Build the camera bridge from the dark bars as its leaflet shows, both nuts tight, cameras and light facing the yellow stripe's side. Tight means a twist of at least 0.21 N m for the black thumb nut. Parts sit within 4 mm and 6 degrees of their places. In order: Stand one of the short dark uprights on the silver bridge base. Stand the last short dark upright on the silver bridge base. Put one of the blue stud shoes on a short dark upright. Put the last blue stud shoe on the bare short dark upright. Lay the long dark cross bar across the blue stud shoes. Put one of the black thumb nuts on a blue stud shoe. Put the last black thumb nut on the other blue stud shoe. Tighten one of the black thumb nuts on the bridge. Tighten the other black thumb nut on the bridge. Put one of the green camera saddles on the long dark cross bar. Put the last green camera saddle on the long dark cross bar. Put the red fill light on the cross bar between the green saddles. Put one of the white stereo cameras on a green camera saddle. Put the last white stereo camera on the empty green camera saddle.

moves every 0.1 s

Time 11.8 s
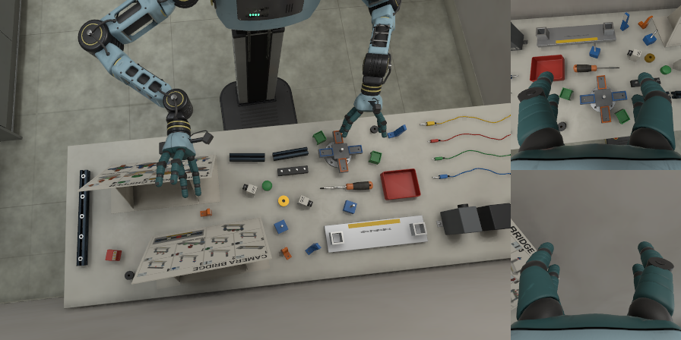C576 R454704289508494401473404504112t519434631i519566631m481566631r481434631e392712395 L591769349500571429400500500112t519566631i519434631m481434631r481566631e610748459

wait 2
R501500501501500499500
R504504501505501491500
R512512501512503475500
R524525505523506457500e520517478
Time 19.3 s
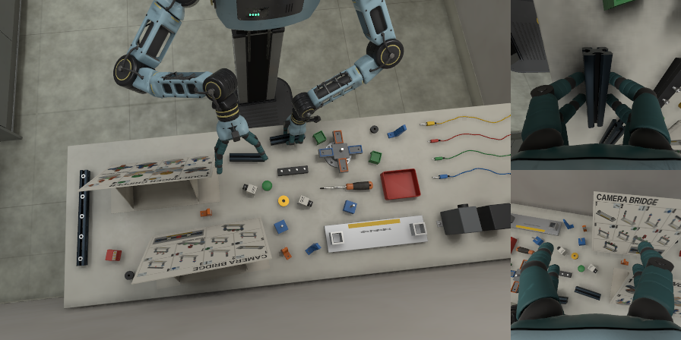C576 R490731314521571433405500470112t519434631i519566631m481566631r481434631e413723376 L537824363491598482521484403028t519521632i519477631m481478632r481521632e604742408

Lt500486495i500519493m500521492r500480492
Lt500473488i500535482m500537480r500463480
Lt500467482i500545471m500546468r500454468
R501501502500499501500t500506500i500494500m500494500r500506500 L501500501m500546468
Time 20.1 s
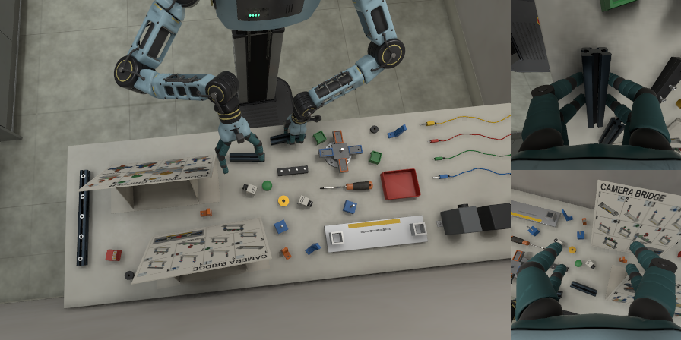C576 R490738315520575437407493463090t519447631i519554631m481554631r481446631e413724376 L537821363491598482521484404023t519518630i519479630m481479631r481519631e605741408

R505562524512476522500t500511500i500489500m500489500r500511500 L503467500499485503500
R506568526513474522500t500511500i500489500m500489500r500511500 L505470498499471506500
R506570526514472522500t500499500i500500499m500500499r500500499e507509500 L508477495498456509500
R506571526515471521500t500509499i500486499m500486499r500514499e510509499 L509481493498445512500
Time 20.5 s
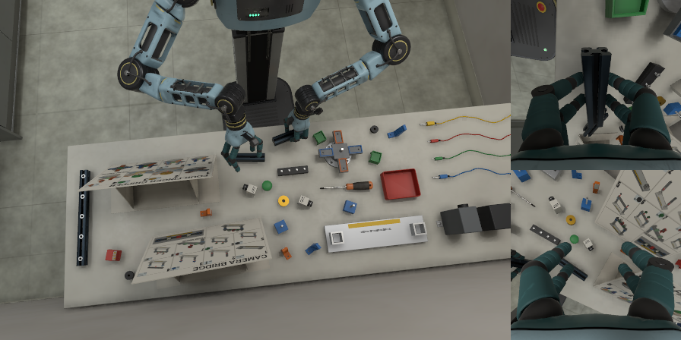C576 R492759323515587453425479437068t519459631i519543631m481543631r481457631e415728377 L539812362491597478545484412023t519518630i519479630m481479631r481519631e608740410

R506571526516470519500t500504500i500496500m500496500r500504500e512510498 L510483492497439515500
R506571527516469518500i500495500m500495500r500505500e515512498 L511484492497436517500
R506571527517468516500e518513498 L511485492496436519500
R506570526517468514500e521514498 L511485492496436521500
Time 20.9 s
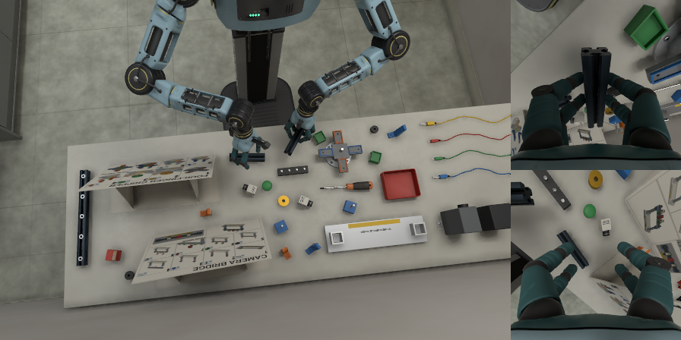C576 R494782332508596473455480413059t519463631i519537631m481538631r481463631e419731376 L542806359492595469592495462023t519518630i519479630m481479631r481519631e610743417

R506568525517469511500e523515498 L511485491495436522500
R505563523516471509500e524515498 L511485491495436524500
R504554520514474507500e522513498 L511485491495437525500
R503542517511479505500 L511485492495438527500e495513523
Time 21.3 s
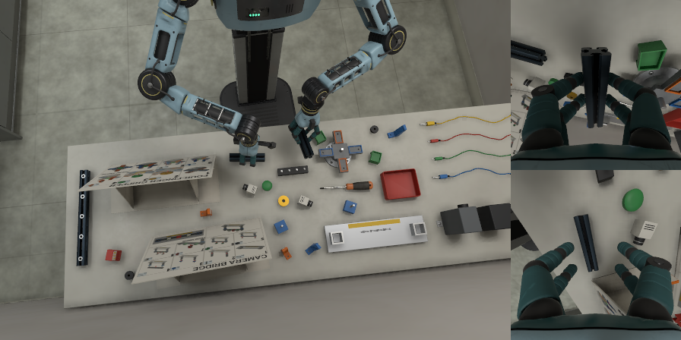C576 R496803339502600494487494401059t519463631i519537631m481538631r481463631e426736375 L545802355494591460593520530023t519518630i519479630m481479631r481519631e609748425

R502527511507487503500 L511485492495439528500e493513524
L510484492494439530500e490514525
L510484491494440531500
R500501502500499500500 L510484491494440533500
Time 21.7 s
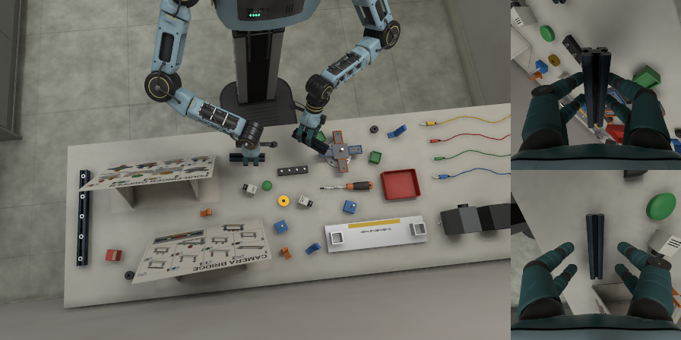C576 R496810342500600500499500400059t519463631i519537631m481538631r481463631e430737375 L549797352494587451545546577023t519518630i519479630m481479631r481519631e606752432

L511485491493441534500t500471485m500546467
L511485492493442535500
L511485492493443536500
L511485492493444538500
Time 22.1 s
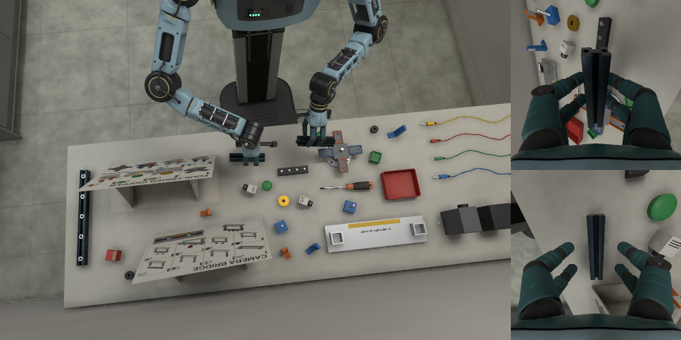C576 R497810342500600500499500400059t519463631i519537631m481538631r481463631e430737375 L552792349496582443472554579023t519518630i519479630m481479631r481519631e599758442

L510485492492445539500
L510485492492447540500
L510486492492449540500e453511523
L510486492492453538500
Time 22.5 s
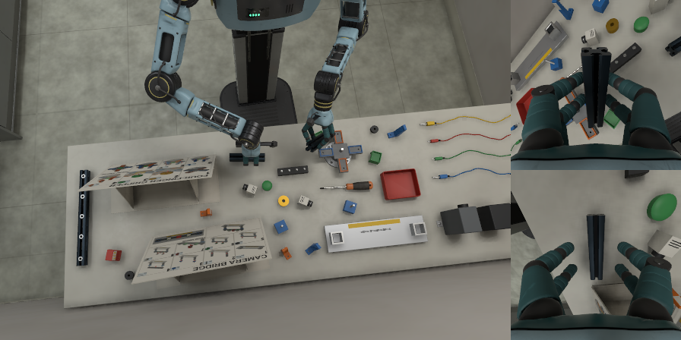C576 R497810342500600500499500400059t519463631i519537631m481538631r481463631e430737375 L555787346497576435414532541023t519518630i519479630m481479631r481519631e585763451

L508488494493460533500
L506491496494468527500
L503494497496480517500
L502496499498489509500
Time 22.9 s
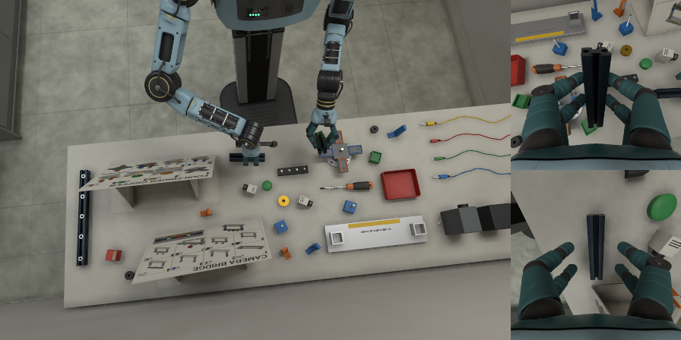C576 R496810342500600500499500400059t519463631i519537631m481538631r481463631e430737375 L558784344499571430400502503023t519518630i519479630m481479631r481519631e573764455

L500498500499496503500
hold
L500499501
hold
R500501501t500505500i500495500m500495500r500505500
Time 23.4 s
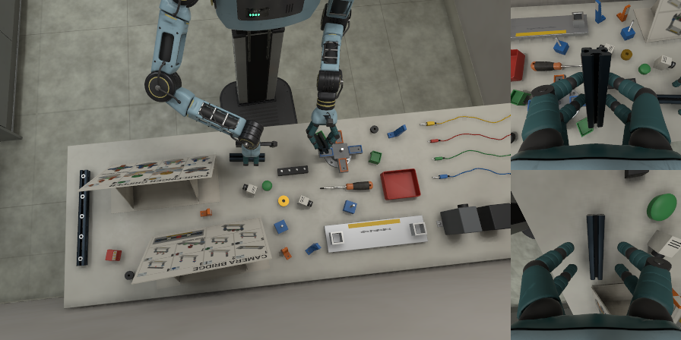C576 R497810342500600500499500400059t519463631i519537631m481538631r481463631e430737375 L558784343500571429400500499023t519518630i519479630m481479631r481519631e571764455

R500510501
R500520501t500505500i500495500m500495500r500505500
R500526501t500505500i500495500m500495500r500505500
R500527501t500505500i500495500m500495500r500505500
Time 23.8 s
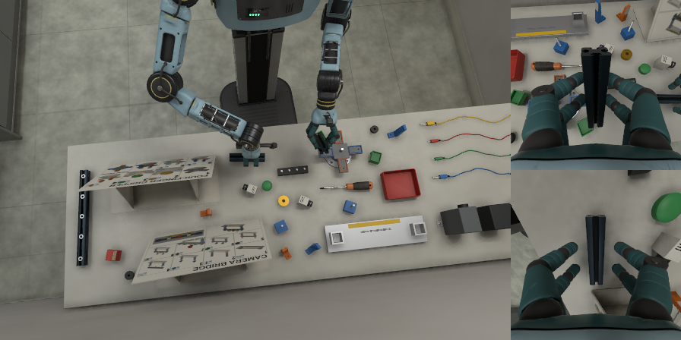C576 R497815342500600500499500400048t519468632i519532631m481532631r481468631e431739376 L558784343500571429400500500023t519518630i519479630m481479631r481519631e571764455

R500526501t500506500i500495500m500495500r500505500
R500524501t500506500i500495500m500495500r500505500
R500517502t500506500i500495500m500495500r500505500
R500510502t500506500i500494500m500495500r500506500
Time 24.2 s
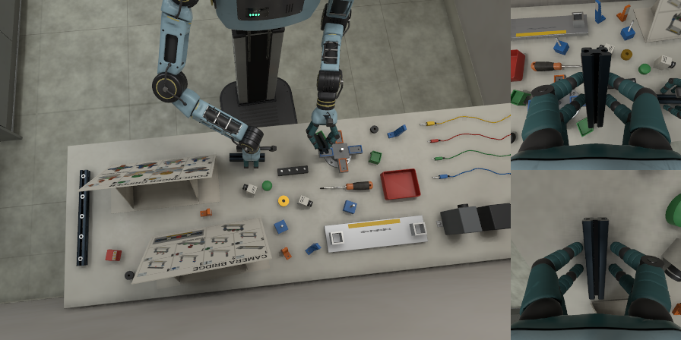C576 R497823342500600500499500400035t519476632i519527631m481527631r481473631e434742377 L558784343500571429400500500023t519518630i519479630m481479631r481519631e571764455

Rt500506500i500494500m500495500r500506500
Rt500506500i500494500m500495500r500506500
Rt500501500i500498500m500495500r500506500
Ri500500499m500499500r500506500 Li500544470m500546466r500457470
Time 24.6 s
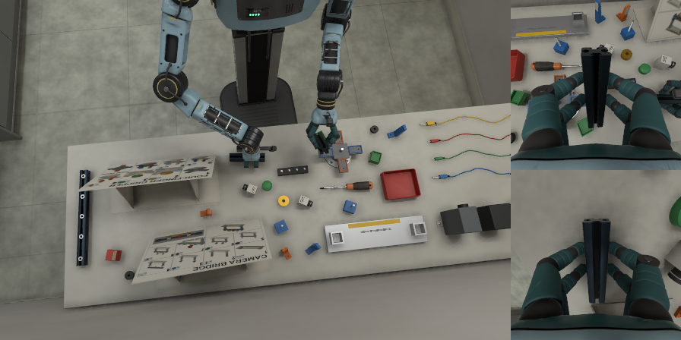C576 R497824342500600500499500400028t519479632i519523632m481523632r481480632e434742378 L558784343500571429400500500023t519518630i519479630m481479631r481519631e571764455

Rt500508497i500489497m500490497r500509497
Rt500521491i500470487m500472487r500527487
Rt500531484i500456474m500457474r500541474
Rt500533481i500453468m500454469r500544469
R500498501
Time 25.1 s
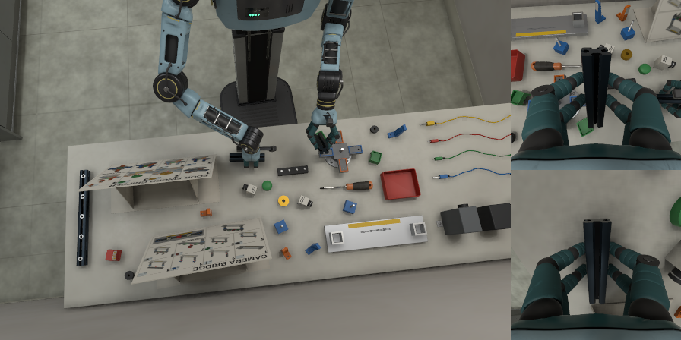C576 R497824342500600500499500400023t519482630i519521631m481521631r481482631e434742378 L558784343500571429400500500023t519518630i519479630m481480631r481519631e571764455

R500493501
R500487501t500531482
R500478500
R500470500499501500500
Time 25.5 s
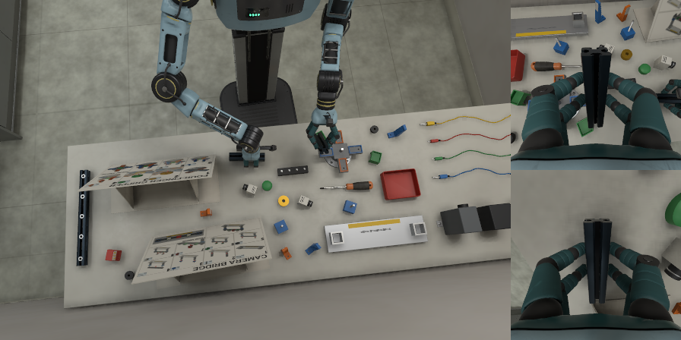C576 R497821342500600500499500400023t519483630i519521631m481521631r481482631e433741377 L558784343500571429400500500023t519518630i519479630m481480631r481519631e571764455

R499461496497505499500
R497455492494512497500
R496446485489521494500e476485498 Lt500472486
R494439479484529491500e473484500
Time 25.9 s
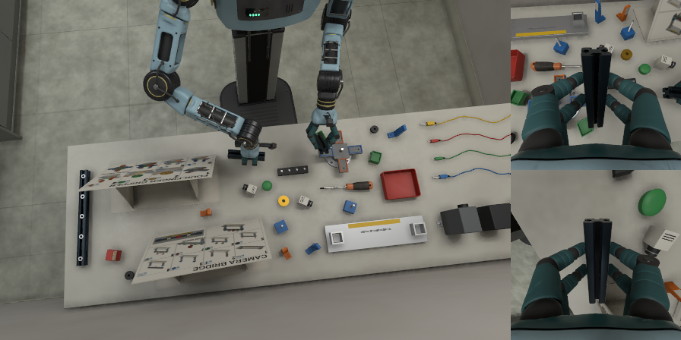C576 R496808339503600494489494401023t519483630i519521631m481521631r481482631e427738377 L558784343500571429400500500023t519518630i519479630m481480631r481519631e571764455

R493433475481534488500e472483502
R493430473481537485500
R492428472481538482500
R492428471481538480500
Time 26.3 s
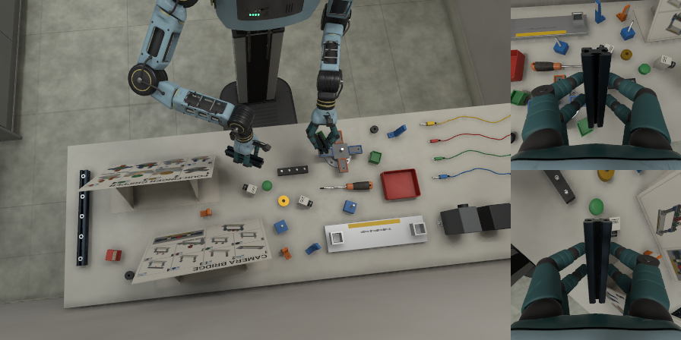C576 R494786330510595471451480415023t519483630i519521631m481521631r481482631e419733378 L558784343500571429400500500023t519518630i519479630m481480631r481519631e571764455

R492427471482537478500
R493428471482535476500e485491504
R493431472484533474500e487491503
R493435474485530474500
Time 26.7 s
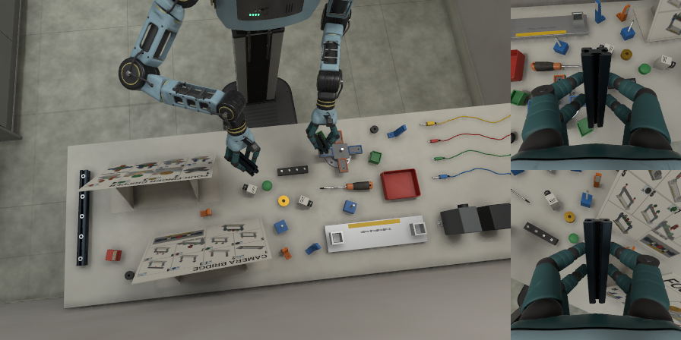C576 R492763320517584448418483446023t519483630i519521631m481521631r481482631e413730379 L558784343500571429400500500023t519518630i519479630m481480631r481519631e571764455

R494444478487525476500
R495455482489519480500
R497471489493512487500t500531483m500454468
R499484495
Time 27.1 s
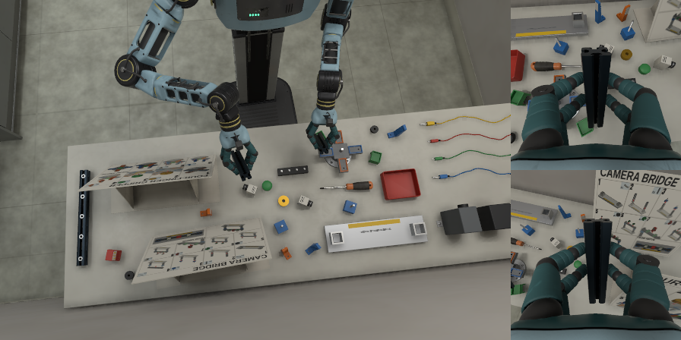C576 R490748314521572434405499468023t519483630i519521631m481521631r481482631e411729380 L558784343500571429400500500023t519518630i519479630m481480631r481519631e571764455

hold
hold
hold
hold
Lm500547465 B501502500
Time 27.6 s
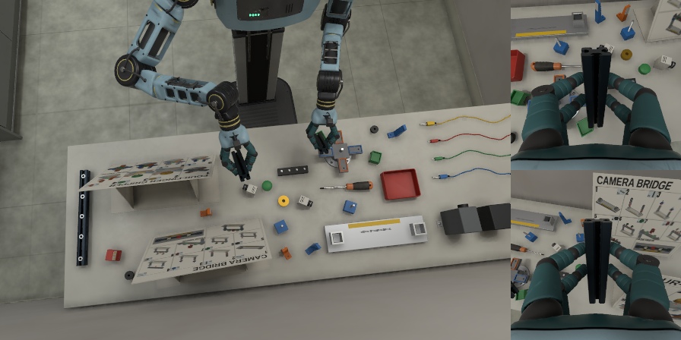C576 R490746313521571433405500470023t519483630i519521631m481521631r481482631e411729380 L558784343500571429400500500023t519518630i519479630m481480631r481519631e571764455

B506507499
B513515499
B519523498
B525530497
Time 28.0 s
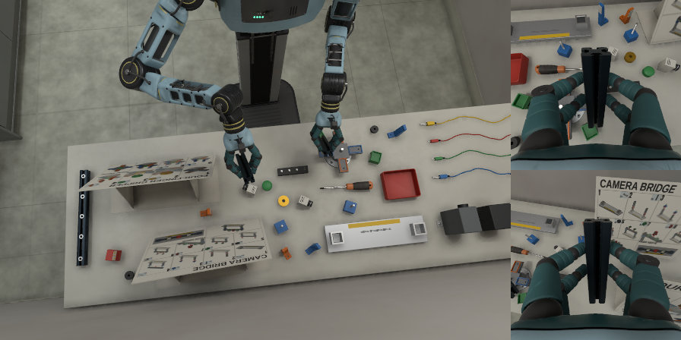C576 R495746310521571432404501470023t519483630i519521631m481521631r481482631e418729377 L563783340500570429400500500023t519518630i519479630m481480631r481519631e578764451

B531537496
B536543496
B539547496
Rt500530484i500453467 B542550495
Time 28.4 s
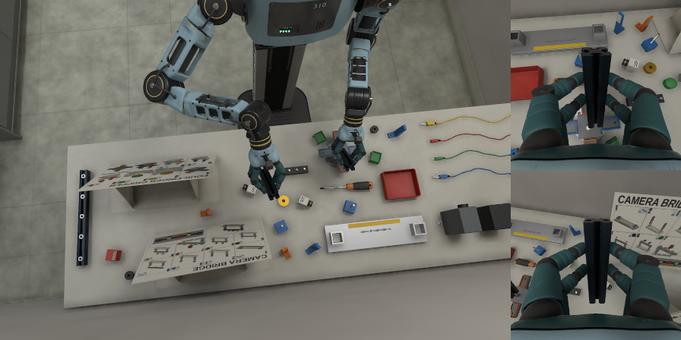C576 R513746297520571432404500472023t519483630i519521631m481521631r481482631e436729366 L582784327499571429400500501023t519518630i519479630m481480631r481519631e597764438

B544552495
B545554495
B544554495
B543552495
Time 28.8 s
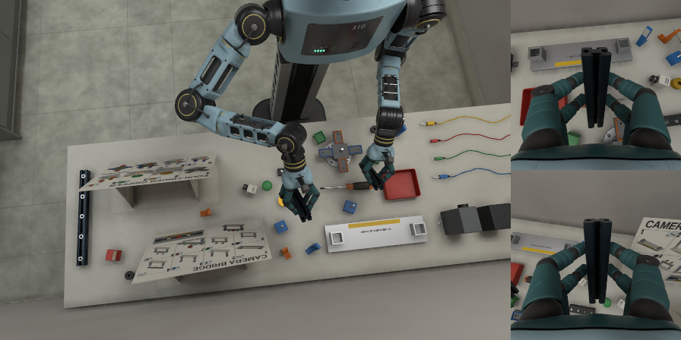C576 R536746282519571432404500473023t519483630i519521631m481521631r481482631e460729352 L605784310498571429400500503023t519518630i519479630m481480631r481519631e622764422

B541549496
B538545496
B533540496
B528534497
